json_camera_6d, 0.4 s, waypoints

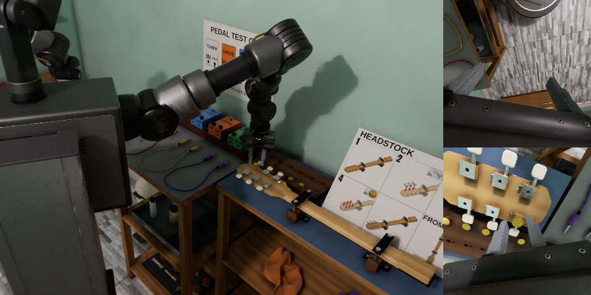R 125 48 1308, -3 85 53, -98 -14 17, 31. L -497 -75 1255, -3 85 53, -94 15 -30, 110. Base. Camera 829, 3 -85 -53
{"right": {"position": [0.125, 0.048, 1.308], "rotation": [-0.217, 0.516, -0.829, -0.976, -0.141, 0.168], "gripper": 0.031}, "left": {"position": [-0.497, -0.075, 1.255], "rotation": [0.330, 0.509, -0.795, -0.943, 0.148, -0.297], "gripper": 0.110}, "base": [0.000, 0.000, 0.000]}

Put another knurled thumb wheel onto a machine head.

{"right": {"position": [0.169, 0.044, 1.290], "rotation": [0.545, 0.458, -0.702, -0.838, 0.268, -0.475], "gripper": 0.031}, "left": {"position": [-0.497, -0.075, 1.254], "rotation": [0.330, 0.509, -0.795, -0.943, 0.149, -0.297], "gripper": 0.110}, "base": [0.000, 0.000, 0.000]}
